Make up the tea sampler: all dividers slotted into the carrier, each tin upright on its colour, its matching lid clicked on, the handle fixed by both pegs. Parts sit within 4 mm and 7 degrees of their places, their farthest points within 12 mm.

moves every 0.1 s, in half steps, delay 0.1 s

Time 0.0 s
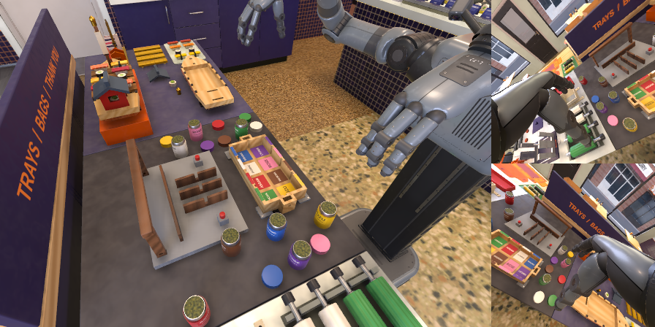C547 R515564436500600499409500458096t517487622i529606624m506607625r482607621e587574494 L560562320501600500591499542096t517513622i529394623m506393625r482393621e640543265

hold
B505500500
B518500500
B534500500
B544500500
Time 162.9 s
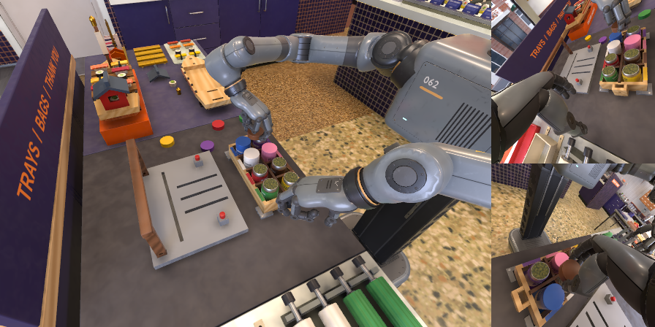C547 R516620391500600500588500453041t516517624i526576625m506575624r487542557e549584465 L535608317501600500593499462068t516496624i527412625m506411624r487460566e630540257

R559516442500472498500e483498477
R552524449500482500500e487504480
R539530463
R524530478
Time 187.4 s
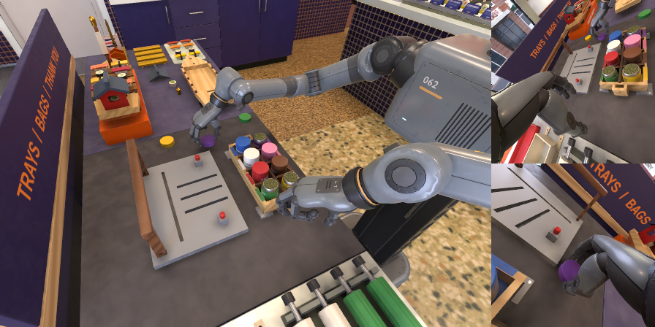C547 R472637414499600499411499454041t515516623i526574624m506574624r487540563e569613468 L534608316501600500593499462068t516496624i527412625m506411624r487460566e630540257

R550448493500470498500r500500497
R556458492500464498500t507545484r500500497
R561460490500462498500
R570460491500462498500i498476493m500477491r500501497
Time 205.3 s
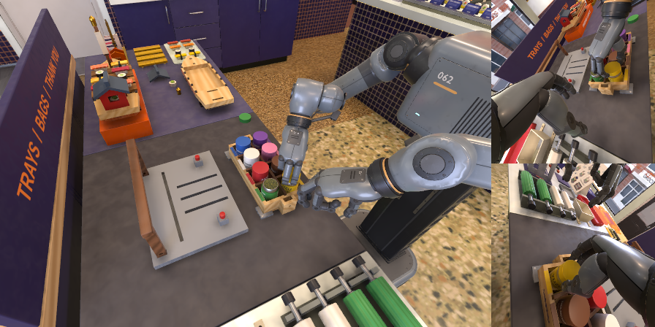C547 R536630362499600498467498405042t517516623i526574624m506574624r486543556e580626456 L546608322501600500593499462068t516496624i527412625m506411624r487460566e641540262

R500520500
R500522500
R500526500
R500530500
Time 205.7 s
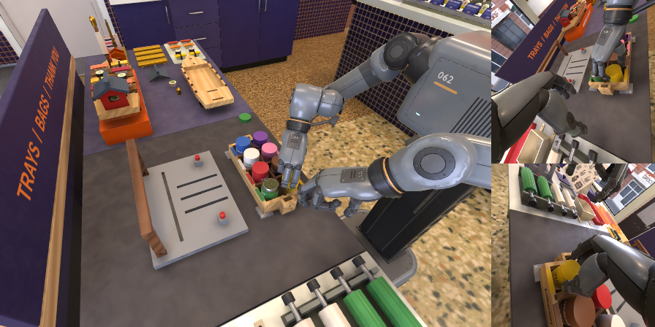C547 R536633362498600497467496406041t516516623i526574624m506573624r486543556e582626456 L546608322500600500593500462068t516496624i527412625m506411624r487460566e641540262

R498534502t505546483
hold
R498528502
R498514502
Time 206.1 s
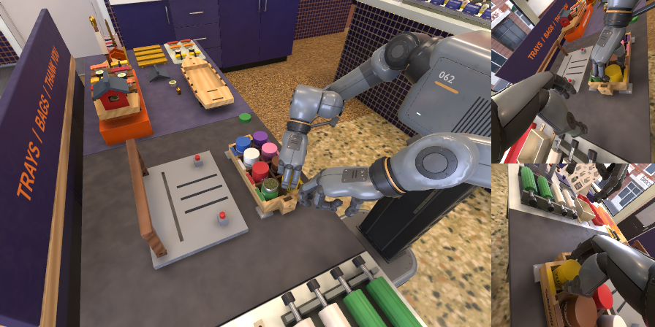C547 R536634362497600496467496406041t516516623i526574624m506573623r486543556e582626457 L546608322500600500593500462068t516496624i527412625m506411624r487460566e641540262

R498500502
R498490502
R500482502
R502484502
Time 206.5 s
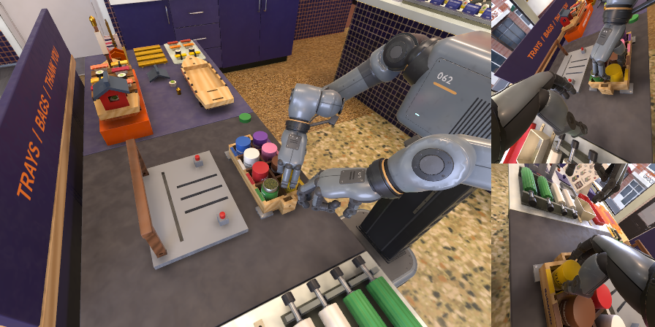C547 R536632362499600498467498405041t516515623i526574624m506573624r486543556e580626456 L546608322501600500593499462068t516496624i527412625m506411624r487460566e641540262

hold
hold
hold
R500504500t505544485i498477494m500479493
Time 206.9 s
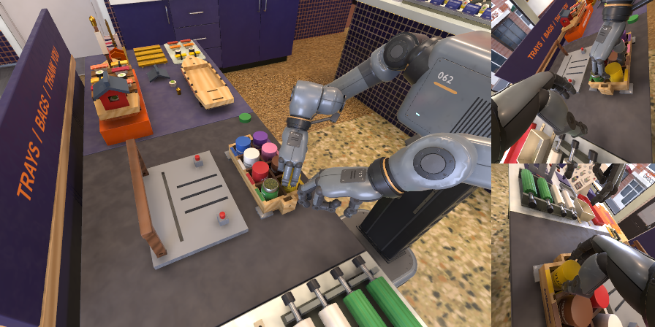C547 R536631362499600498467498405042t516515623i526574624m506573624r486543556e580625456 L546608322501600500593499462068t516496624i527412625m506411624r487460566e641540262

R502510500t504537489i498481495m500483494
R502514500t503529493i499485497m500486496r500500499
R500514500t503521496i499489498m500489497
R500508500t502515498i499492499m500493498
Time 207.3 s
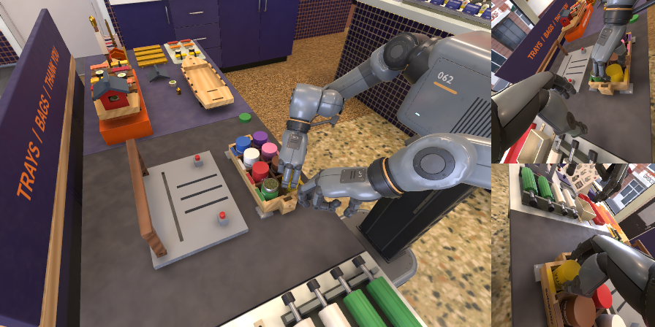C547 R536633362499600498467497406043t516514623i526574624m506573624r486543555e581626457 L546608322501600500593499462068t516496624i527412625m506411624r487460566e641540262

Rt502512499i499493500m500494499
Rt501505500i500497500m500498500
R500506500r500499502
R500506500r500499504
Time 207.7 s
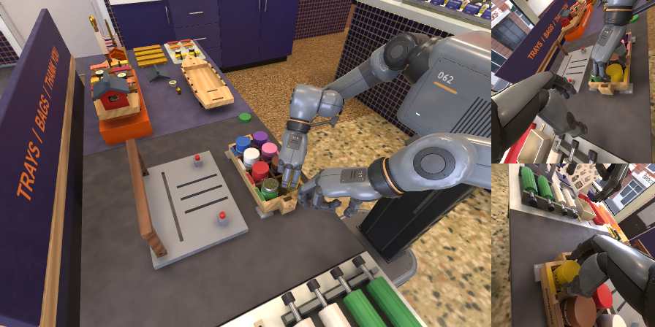C547 R536634362499600498467497406045t516512624i526574625m506573624r486543555e582626457 L546608322501600500593499462068t516496624i527412625m506411624r487460566e641540262

Rr500499504
Rt500505500i500498500m500499500
R500502500t500502500i500499500r500500499
R500500500t500499500i500501500m500501500r500501497
Rt500499500i500501500
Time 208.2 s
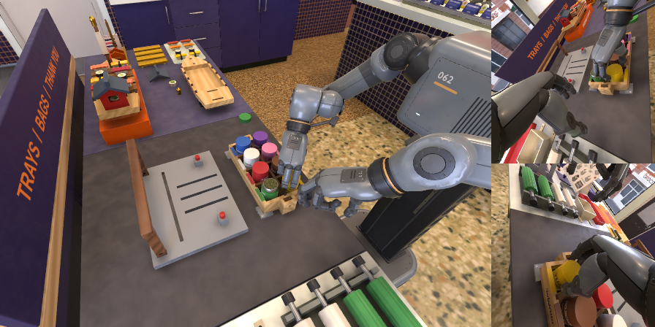C547 R536634362499600498467498405046t516512624i526574625m506574624r487542558e581626457 L546608322501600500593499462068t516496624i527412625m506411624r487460566e641540262

R500498500t500498500i500502500m500502500
R500480500t500498500i500503500m500503500
R498460502t500495500i501507500m500508500r500499502
R494444518t501491500i501513500m500513500r500499505
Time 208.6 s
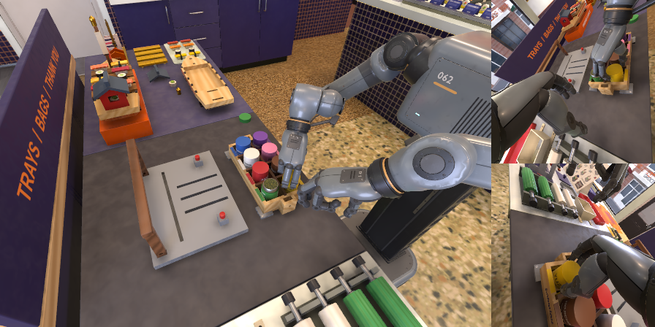C547 R536629362499600498467498406053t516509624i526578625m506578625r486543557e579625456 L546608322501600500593499462068t516496624i527412625m506411624r487460566e641540262

R490436537t501491500i501514500m500514500r500499505
R479448564t501495500r500499505e500488520
R472468586500498500500t500499500r500499505e518494533
R468488597i500501500r500499505
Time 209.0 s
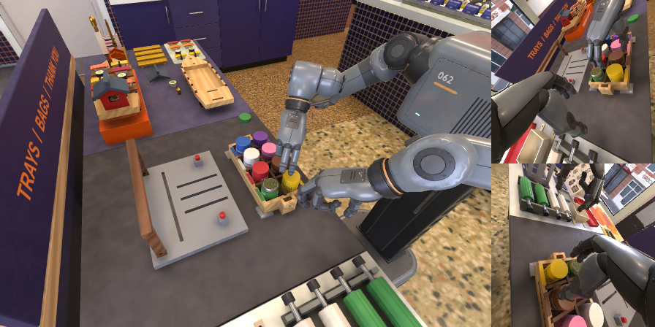C547 R533619373499600498468497405074t517501624i528591625m506591625r487541562e579622460 L546608322501600500593499462068t516496624i527412625m506411624r487460566e641540262

R467500600t500501500
R464508598
R466512596
R466514598
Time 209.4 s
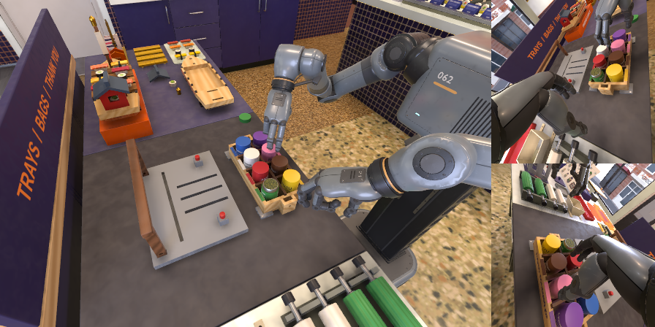C547 R524620397499600497468497405073t517502624i528592625m506591625r487540566e587621469 L546608322501600500593499462068t516496624i527412625m506411624r487460566e641540262

R466516598502500500500
R466516598e518496516
R466514598
R466516596
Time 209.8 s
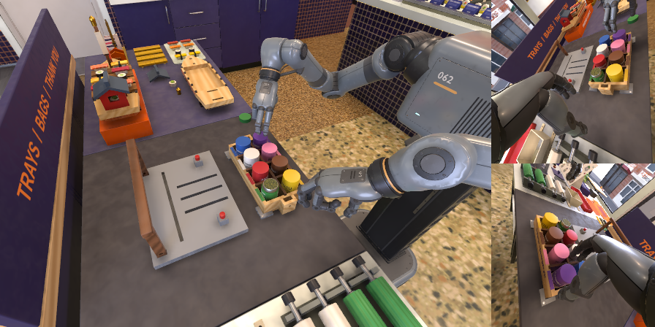C547 R517623416499600498468498405073t517502624i528592625m506591625r487540566e592621474 L546608322501600500593499462068t516496624i527412625m506411624r487460566e641540262

R466516598502500500500
R466518598
R466522596
R467530591
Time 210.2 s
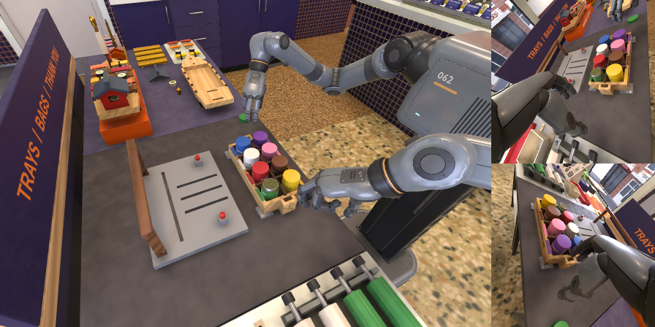C547 R509628440499600498468498405073t517502624i528592625m506591625r487540566e592617477 L546608322501600500593499462068t516496624i527412625m506411624r487460566e641540262

R470536587502500500500
R474544575
R479552560
R485550536
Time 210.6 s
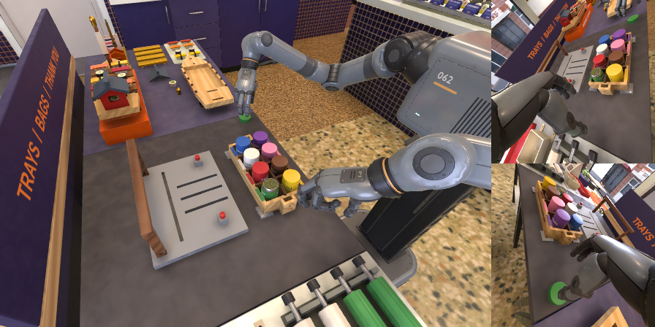C547 R503636456500600499468499405073t517502624i528592625m506591625r487540566e591615479 L546608322501600500593499462068t516496624i527412625m506411624r487460566e641540262

R494542518
R497528507500500500500
R500514502
R500504500
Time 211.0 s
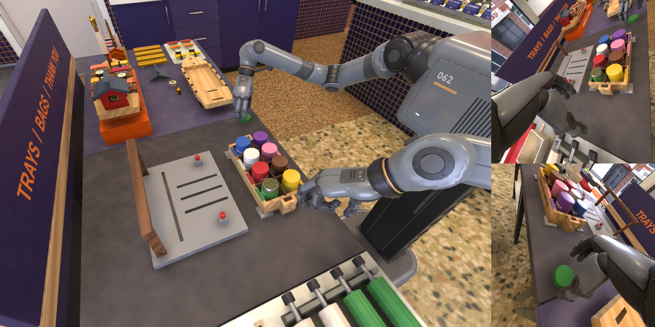C547 R502644459500600499468499405073t517502624i528592625m506591625r487540566e591616478 L546608322501600500593499462068t516496624i527412625m506411624r487460566e641540262

hold
hold
hold
hold
R500514500t500504500i500496500m500495500
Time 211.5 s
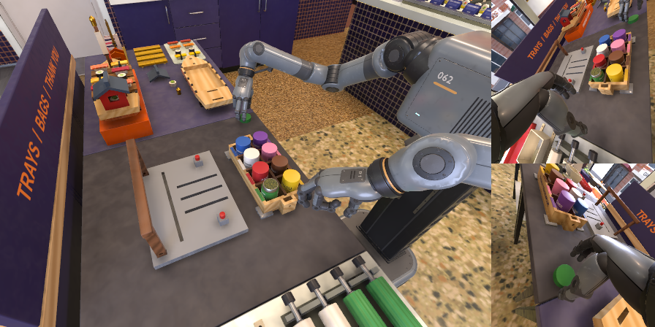C547 R502645459500600499468499405073t517502624i528592625m506591625r487540566e591616478 L546608322501600500593499462068t516496624i527412625m506411624r487460566e641540262

R500530500502500500500
R500534500t500504500m500495500
R498528500t500504500i500496500m500495500
R500516500t500504500i500496500m500495500
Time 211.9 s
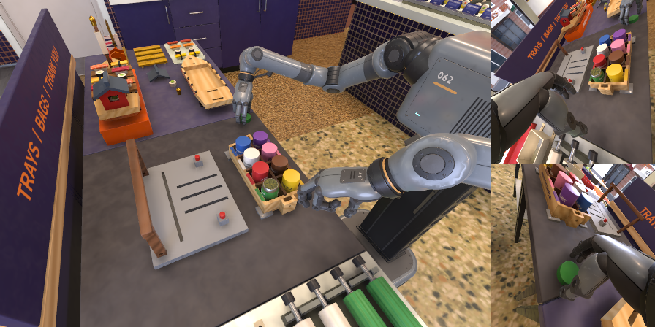C547 R501651460500600500468500405064t517506624i527587625m506586625r487540566e592617477 L546608322501600500593499462068t516496624i527412625m506411624r487460566e641540262

R500506500t500504500i500496500m500495500
Rt500504500i500496500m500495500
R500504500t500504500i500496500m500495500
Rt500504500i500496500m500495500
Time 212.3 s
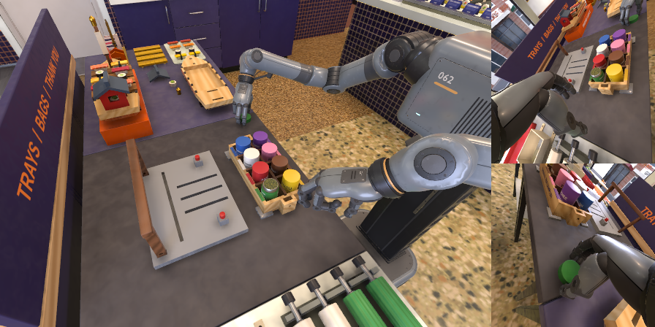C547 R501651459500600500468500405056t517509624i527583625m506579624r487540566e592617477 L546608322501600500593499462068t516496624i527412625m506411624r487460566e641540262

Rt500504500i500495500m500495500
Rt500505500m500495500
Ri500495500m500495500
Rt500505500i500495500m500495500
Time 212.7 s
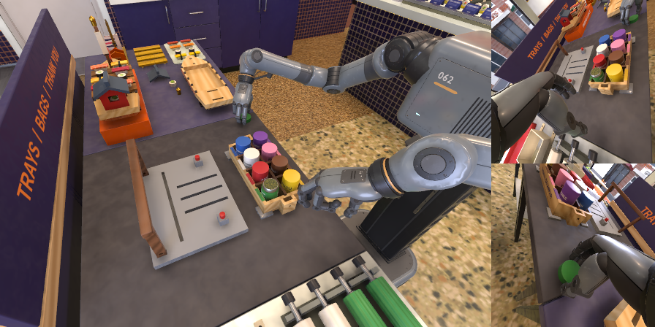C547 R501651459500600500468500405049t517511624i527580625m506574625r487540566e592617477 L546608322501600500593499462068t516496624i527412625m506411624r487460566e641540262

Rt500500499i500495500m500499500
Ri500495500m500501500
Ri499494500
Rt500500501
hold
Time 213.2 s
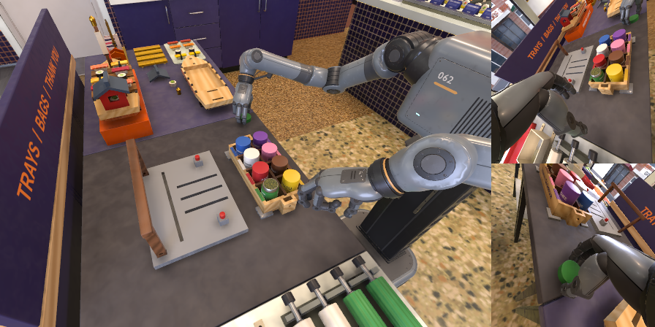C547 R501651459500600499468499405048t517511623i526577625m506575625r487540566e592618477 L546608322501600500593499462068t516496624i527412625m506411624r487460566e641540262

Ri499494500
Rt500501500i499493500
Ri499493500
Rt500509499i500494499m500496499
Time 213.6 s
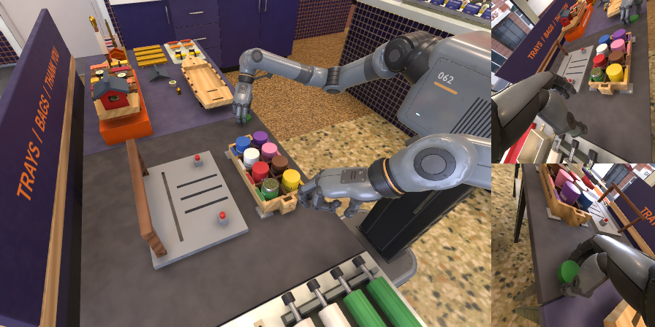C547 R501651459500600499468499405047t517511624i526574626m506575625r487540566e592618477 L546608322501600500593500462068t516496624i527412625m506411624r487460566e641540262

Rt502527495i499486496m500488496r500500498
R500502502t504542488i498479493m500481493r500500497
R502480500t505545485i498476492m500480492
R503454493t505545485i498474492m500478492r500500497
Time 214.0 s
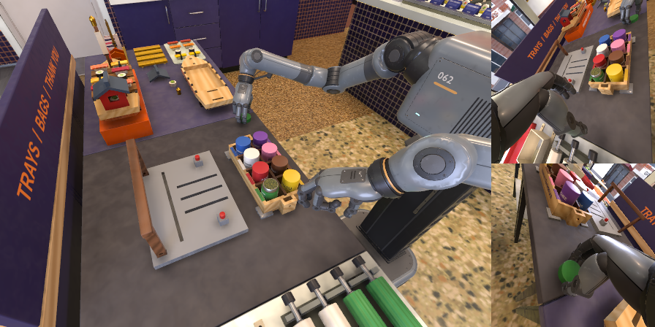C547 R501648459500600500468500405041t516515623i526573625m506573624r487540564e592617477 L546608322501600500593499462068t516496624i527412625m506411624r487460566e641540262

R504430472r500500497
R510418451
R513426431r500500497
R516442416
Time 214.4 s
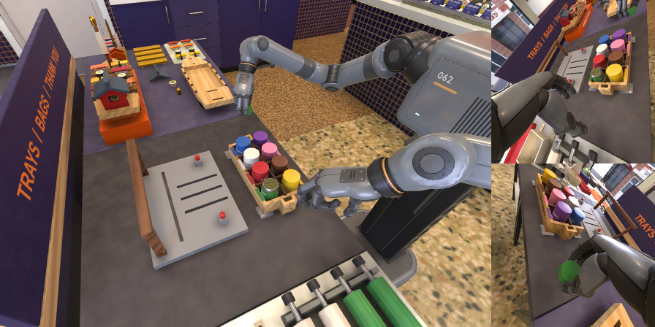C547 R503634450500600500468500405041t516514623i526572625m506572624r487541561e591616478 L546608322501600500593499462068t516496624i527412625m506411624r487460566e641540262

R518456406
R517464402t506545484r500501498
R519470400e482512475
R519474400
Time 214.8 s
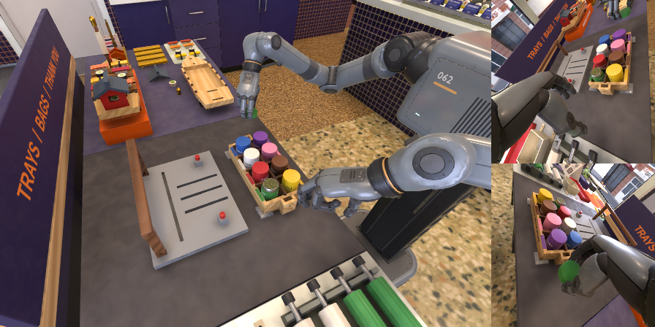C547 R508625425500600500468500405041t516515623i526573625m506572624r487541558e587617474 L546608322501600500593499462068t516496624i527412625m506411624r487460566e641540262

R518478398r500501498
R518478398
R518478398
R518480398
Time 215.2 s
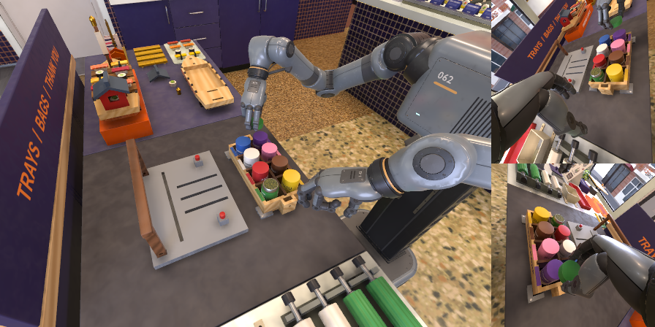C547 R512620403500600500468500405041t516515623i526573625m506572624r486542556e581618469 L546608322501600500593499462068t516496624i527412625m506411624r487460566e641540262

R518480398498502500500
R518478398e461502455
R518482398
R518488398
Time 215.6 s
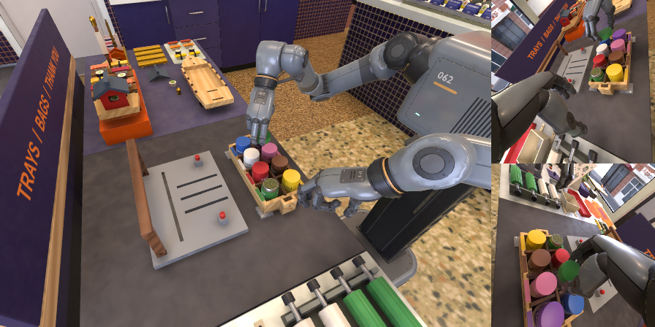C547 R516616383500600499467500405041t516515623i526573625m506572624r486542556e573618460 L546608322501600500593499462068t516496624i527412625m506411624r487460566e641540262

R518498398
R517510402t507545484r500501500
R516528416
R512544434
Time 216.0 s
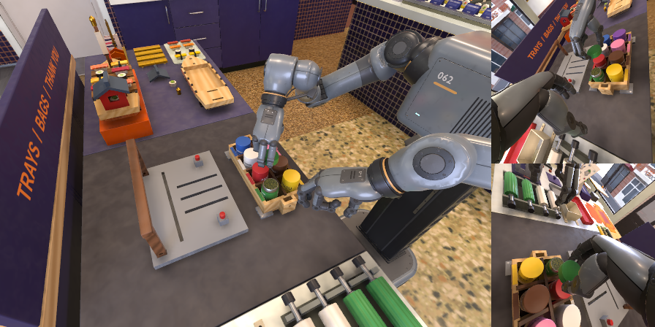C547 R520618362500600500468500405041t516515623i526573625m506572624r486543556e567617449 L546608322501600500593499462068t516496624i527412625m506411624r487460566e641540262

R507548459
R504544483
R502530498500502500500
R500516500
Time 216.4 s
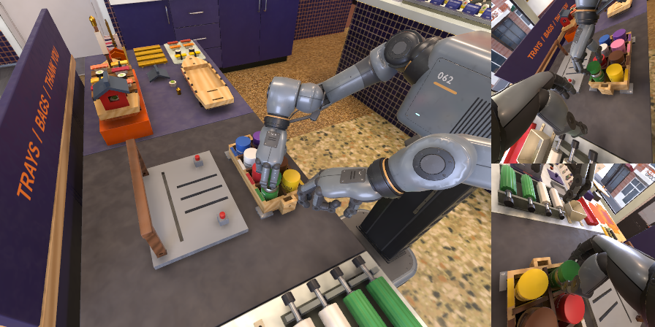C547 R521627356500600499467499406041t517515623i526573625m506572624r486543556e569620447 L546608322501600500593499462068t516496624i527412625m506411624r487460566e641540262

R500508500
hold
hold
R500498500
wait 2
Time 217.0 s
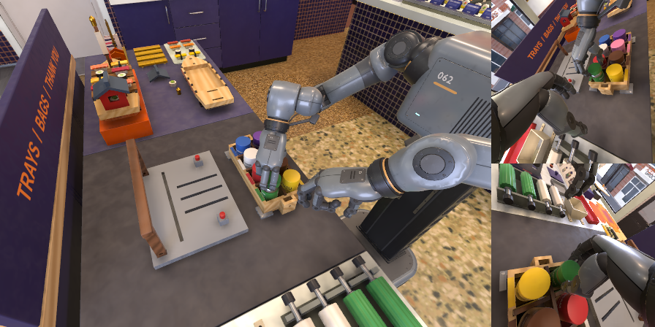C547 R521628356500600499467499406041t517515623i526573625m506572624r486543556e569621447 L546608322501600500593499462068t516496624i527412625m506411624r487460566e641540262

hold
R498510498498500502500
R495520497
R498524498
R500522498
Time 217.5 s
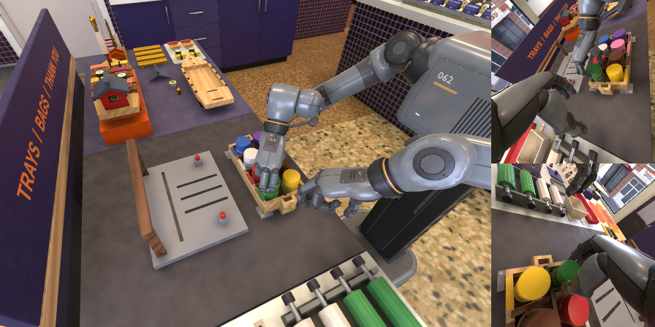C547 R520631355499600499467498406041t517515623i526573625m506572624r486543556e570621448 L546608322501600500593499462068t516496624i527412625m506411624r487460566e641540262

R500524500
R500526500
R500528502
R500534500t505546484
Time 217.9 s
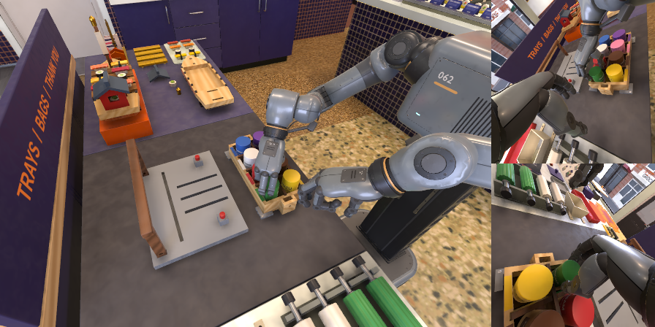C547 R520633355498600498467497406041t517515623i526573625m506572624r486543556e571622448 L546607322500600500593500462068t516496624i527412625m506411624r487460566e641540262

hold
R500528502
R500514502
R498498502
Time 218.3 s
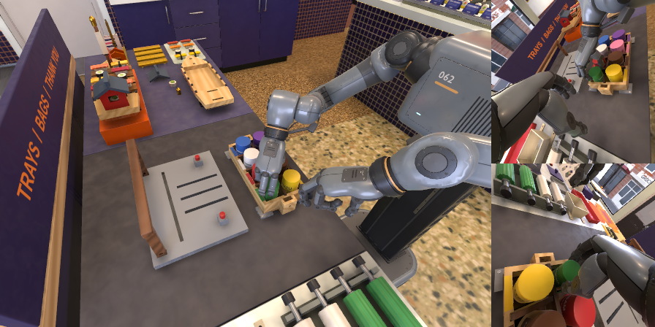C547 R521634355498600498467497406041t516514623i526572624m506572624r486543556e571622448 L546608322500600500593500462068t516496624i527412625m506411624r487460566e641540262

R498488500e496500493
R500482500
R502484502
R502492502
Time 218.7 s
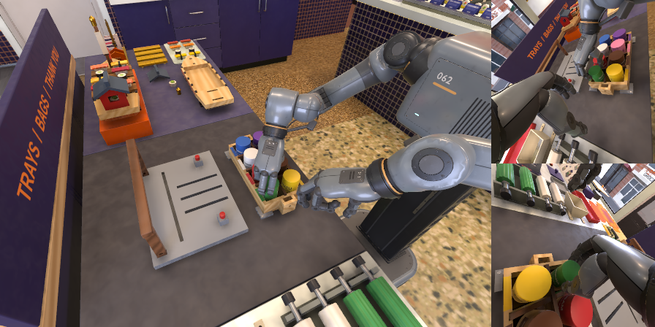C547 R520631355499600499467498406041t516514623i526572625m506572624r486543556e570622447 L546608322501600500593499462068t516496624i527412625m506411624r487460566e641540262

hold
hold
R500506498t505544485i498476493m500480492
R502510498t504537490i498480495m500483494
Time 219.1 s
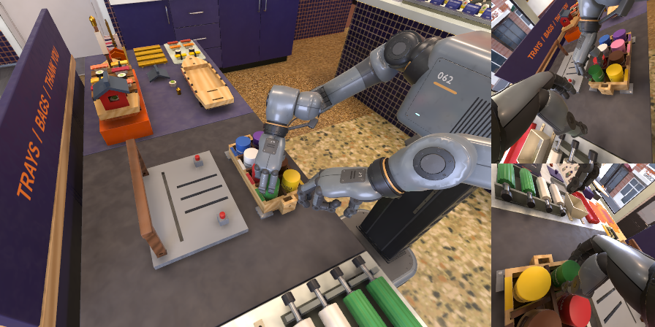C547 R520631355499600499467498406041t516514623i526572625m506572624r486543556e570622447 L546608322501600500593499462068t516496624i527412625m506411624r487460566e641540262

R504514499t503529494i499483496m500486496r500500499
R502514500t503522496i499487497m500490497
R500508500t502515498i499490498m500493498
Rt502513499i499492499m500495499
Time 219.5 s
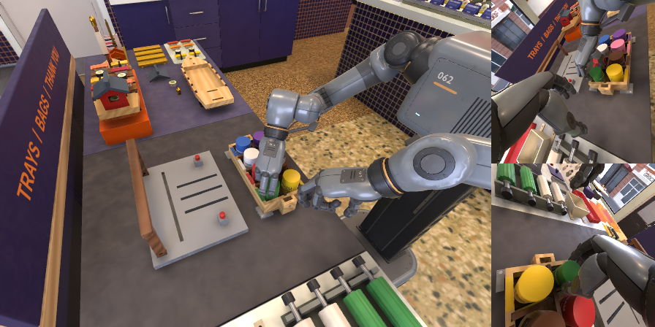C547 R521633355499600498467498406042t516513623i526572625m506572624r486543555e571623447 L546608322501600500593499462068t516496624i527412625m506411624r487460566e641540262

Rt501509499i500495499m500497499
Rt501506500i500496500m500499500r500499502
Rr500499503
Rr500499504
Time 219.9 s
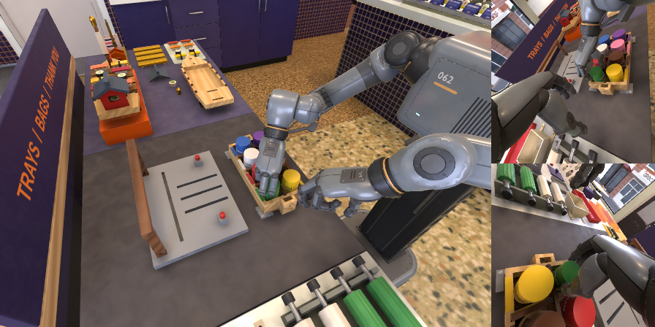C547 R521633355499600498467498406044t516511624i526572625m506572624r486542557e571623447 L546608322501600500593499462068t516496624i527412625m506411624r487460566e641540262

Rt501505500i500497500
Rt500502500i500499500m500499500r500500499
R498500500t500499500i500501500m500501500r500501497
Rt500499500i500502500
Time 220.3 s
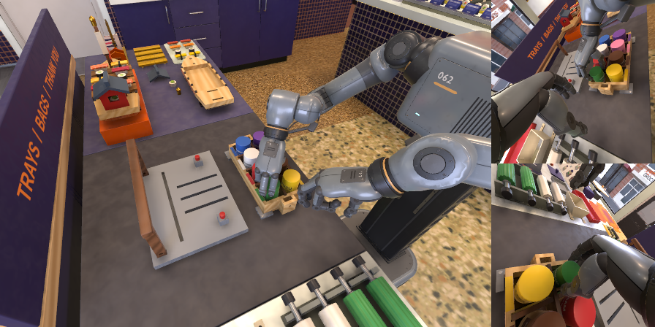C547 R521633355499600498467498406046t516510624i526573625m506572624r487542558e571623447 L546608322501600500593499462068t516496624i527412625m506411624r487460566e641540262

R500498500t500498500i500502500m500502500r500500499
R500486500t500498500i500503500m500503500
R500472500t500495500i501507500m500508500r500499502
R500460500t500492500i501514499m500514500r500499505
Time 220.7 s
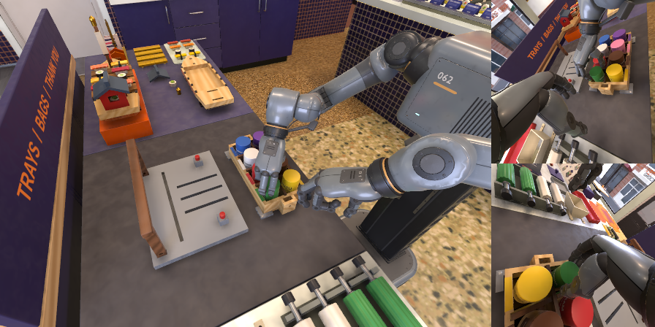C547 R521630355499600499467498406052t516507624i526577625m506576624r487542557e570622447 L546608322501600500593499462068t516496624i527412625m506411624r487460566e641540262

R502456500m500513500r500499505
R500458500t500498500r500499505
R500466500t501502500r500499505
R500480500r500499505
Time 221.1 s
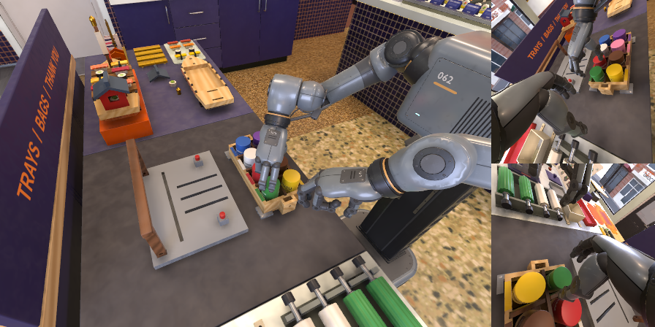C547 R521622355499600499467498406070t516502624i527589624m506589624r487541563e567619445 L546608322501600500593499462068t516496624i527412625m506411624r487460566e641540262

hold
Rt500501500
hold
B500500501
B502500511
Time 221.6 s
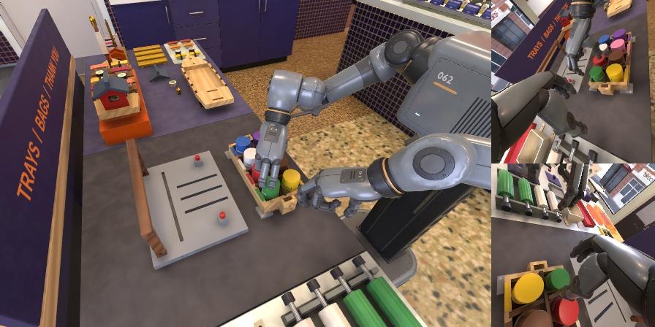C547 R521621355499600499467498406068t517504624i527589624m506589624r487540567e566619445 L546608322501600500593499463068t516496624i527412625m506411624r487460566e641540262

B506500529
R501500496 B509500546
L500502492 B510501553
B509500548
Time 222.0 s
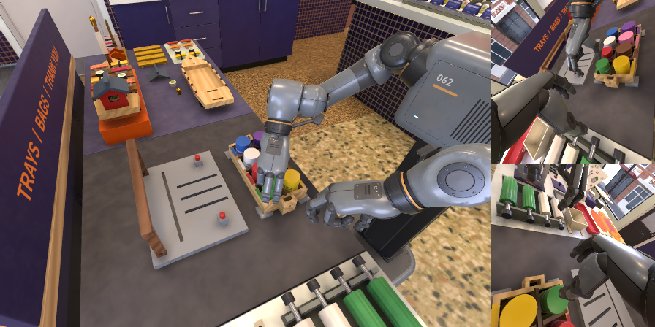C547 R523621334499600499480498402068t517504624i527589624m506589624r487540567e557619432 L552608305501600500597499475068t516496624i527412625m506411624r487460566e653540259

B507500533
hold
R498498509 L498498509
hold
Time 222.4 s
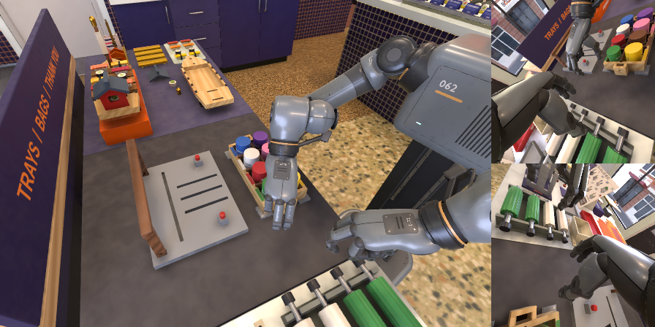C547 R524621329499600499484499401068t517504624i527589624m506589624r487540567e553619425 L554608301501600500598499479068t516496624i527412625m506411624r487460566e659540258

hold
hold
L502500498
hold
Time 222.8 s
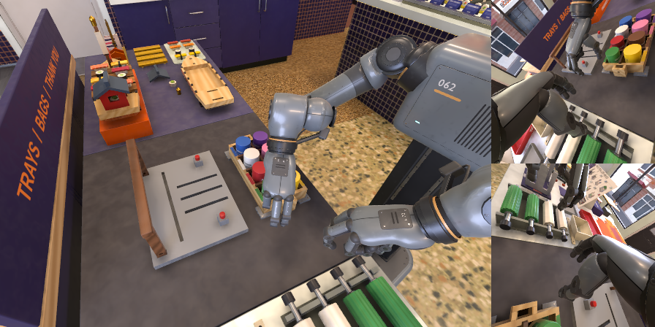C547 R524621329499600499484499401068t517504624i527589624m506589624r487540567e553619426 L554608300501600500598499479068t516496624i527412625m506411624r487460566e658540258

hold
hold
hold
R482480502t500503500i500496500m500497500
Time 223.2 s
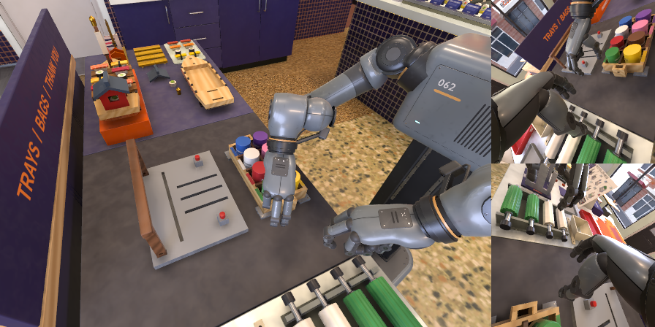C547 R524621329499600499484498401068t517504624i527589624m506589624r487540567e553619426 L554608301501600500598499479068t516496624i527412625m506411624r487460566e658540258

R462460506500502500500t500505500i499494500m500495500
R445460510498508500500i499494500
R436470514498518500500t500504500i499494500m500495500
R427476514498528500500t500504500m500495500
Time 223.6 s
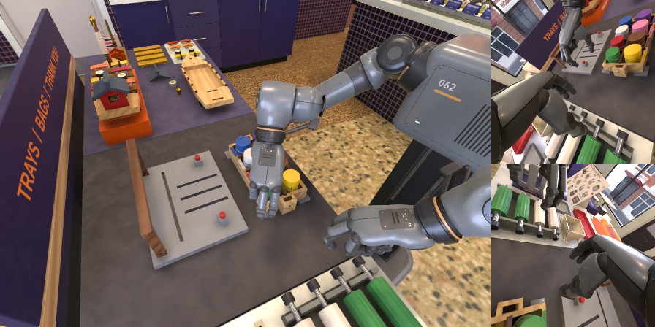C547 R510613331499600498474498403056t517509624i527581624m506583624r487540567e549614424 L554608301501600500598499479068t516496624i527412625m506411624r487460566e658540258

R420478516498534502500t500504500i500498500
R411480516498536502500t500501500i500499500m500499500
R402482518497536503500t500503500i500498500m500499500r500500498
R396482519497536503500t499500500i500499500r500500501
